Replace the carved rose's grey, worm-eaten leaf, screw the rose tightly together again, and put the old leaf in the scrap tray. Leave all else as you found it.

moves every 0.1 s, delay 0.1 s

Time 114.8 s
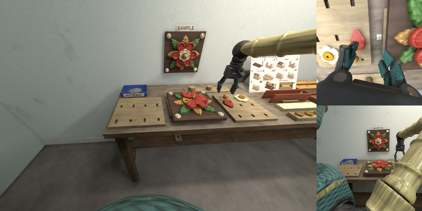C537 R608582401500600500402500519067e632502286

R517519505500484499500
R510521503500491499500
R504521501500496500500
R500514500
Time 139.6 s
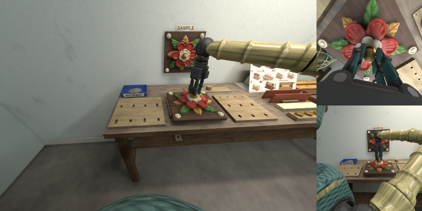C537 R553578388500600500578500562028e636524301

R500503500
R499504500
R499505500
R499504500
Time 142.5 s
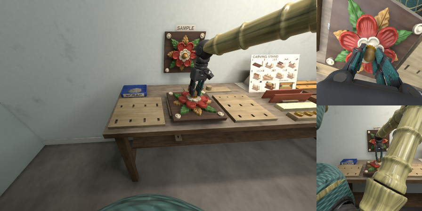C537 R554580388500600500401500488027e606484288

R497501499500553500500
R497501499500553500500e461482495
R497501499500553499500
R496501499500552499500e457485496
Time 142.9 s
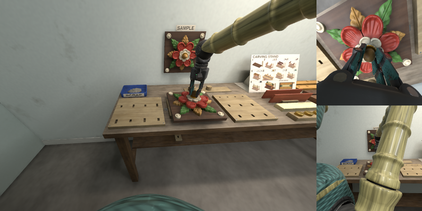C537 R554580388500600500423500564027e590475285

R496501499500552500500
R496501499499553500500
R496501499499553499500e451492499
R496501499500549499500e455494499
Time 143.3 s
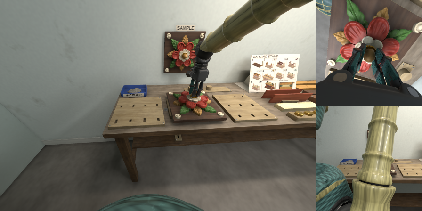C537 R554580388499600500482500598027e572470283

R496501499500530499500
R496501499499511500500
hold
hold
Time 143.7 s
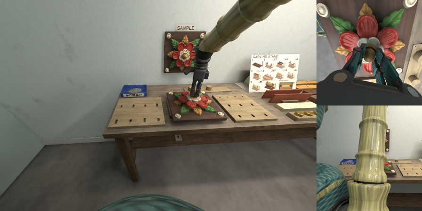C537 R554580388500600500530500595027e560468282

R499500500500500500500
hold
hold
hold
R497500499500485500512
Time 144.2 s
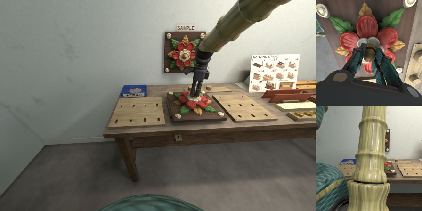C537 R554580388500600500530500595027e560468282

R496501499500470500500
R497501499499458500500e537505502
R499500500499450500500
R501499501500446501500
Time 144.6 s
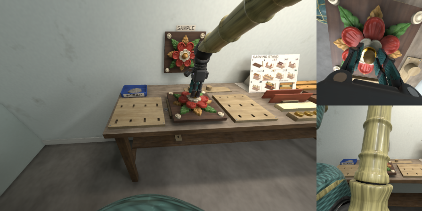C537 R553581388501600500492500600040e569469283

R500499500500445501500e548514504
R500499500500445500500
R501500501500445500500
R500500500499445501500e542520507
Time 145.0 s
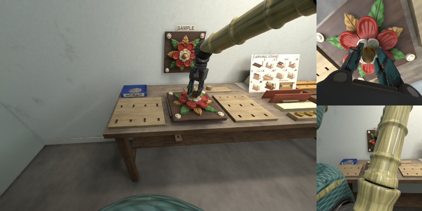C537 R553580388500600500428500569040e588475285

R500500500499445501500
R501500500500445500500e537523507
R500500500500445500500
R500500500500445500500e531525507
